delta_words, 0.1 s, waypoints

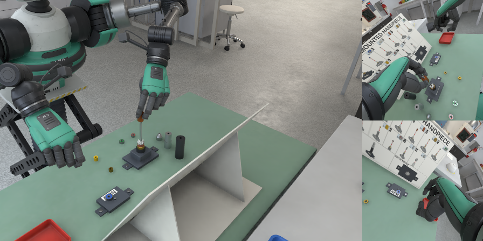R -223 504 568, 6 100 3, 77 -3 -64, 9, tips 18 29 106, 18 65 108, 7 43 74, -10 40 66, -22 39 59. L -81 488 778, -25 97 -5, -17 1 98, 9, tips 15 -35 124, 24 -59 126, 6 -59 125, -10 -40 59, -21 -40 54. Base. Camera 656, 3 55 84, 100 -6 0

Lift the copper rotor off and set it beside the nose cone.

R right 0 open 1t500499500i500500500m500500500r500500500l500501500 L up 41 cw 1 close 9t503485495i498509497m500505498r500499498l500499498 B500500500
